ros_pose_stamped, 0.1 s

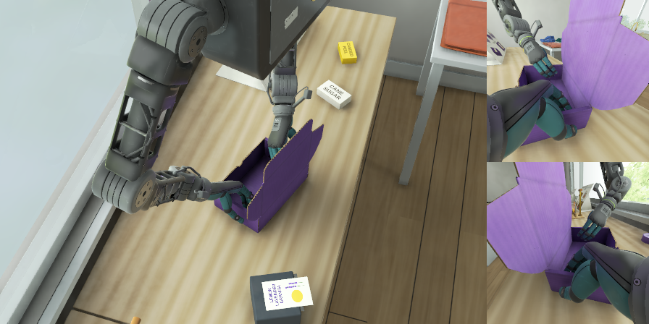R -50 -98 50, -60 10 -79, 14 99 2, 25, tips 14 26 124, 21 65 125, 4 67 125, -12 68 121. L -21 133 50, -61 7 -79, 12 99 -1, 28, tips 15 -25 124, 21 -68 125, 4 -68 125, -12 -68 122. Base. Camera -539 909 1455, 34 -52 -78, -85 -53 -2
right_pose: {position: {x: -0.0499, y: -0.0984, z: 0.0503}, orientation: {x: -0.062, y: -0.944, z: -0.031, w: 0.321}}
right_gripper: {position: 0.0246}
right_thumb: {thumb_x: 0.0140, thumb_y: 0.0264, thumb_z: 0.1239}
right_index: {index_x: 0.0209, index_y: 0.0653, index_z: 0.1252}
right_middle: {middle_x: 0.0043, middle_y: 0.0667, middle_z: 0.1249}
right_ring: {ring_x: -0.0119, ring_y: 0.0678, ring_z: 0.1212}
left_pose: {position: {x: -0.0213, y: 0.1329, z: 0.0501}, orientation: {x: -0.061, y: -0.944, z: -0.015, w: 0.325}}
left_gripper: {position: 0.0276}
left_thumb: {thumb_x: 0.0148, thumb_y: -0.0254, thumb_z: 0.1244}
left_index: {index_x: 0.0211, index_y: -0.0682, index_z: 0.1251}
left_middle: {middle_x: 0.0039, middle_y: -0.0680, middle_z: 0.1254}
left_ring: {ring_x: -0.0125, ring_y: -0.0683, ring_z: 0.1217}
base: {forward: 0.0000, left: 0.0000, turn_left: 0.000}

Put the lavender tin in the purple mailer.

right_pose: {position: {x: -0.0415, y: -0.1009, z: 0.0791}, orientation: {x: -0.069, y: -0.963, z: -0.049, w: 0.254}}
right_gripper: {position: 0.0293}
right_thumb: {thumb_x: 0.0144, thumb_y: 0.0243, thumb_z: 0.1242}
right_index: {index_x: 0.0211, index_y: 0.0680, index_z: 0.1257}
right_middle: {middle_x: 0.0043, middle_y: 0.0692, middle_z: 0.1252}
right_ring: {ring_x: -0.0129, ring_y: 0.0698, ring_z: 0.1212}
left_pose: {position: {x: -0.0126, y: 0.1331, z: 0.0789}, orientation: {x: -0.058, y: -0.963, z: 0.015, w: 0.263}}
left_gripper: {position: 0.0293}
left_thumb: {thumb_x: 0.0148, thumb_y: -0.0246, thumb_z: 0.1243}
left_index: {index_x: 0.0211, index_y: -0.0689, index_z: 0.1251}
left_middle: {middle_x: 0.0040, middle_y: -0.0686, middle_z: 0.1255}
left_ring: {ring_x: -0.0125, ring_y: -0.0691, ring_z: 0.1218}
base: {forward: 0.0001, left: 0.0000, turn_left: 0.000}
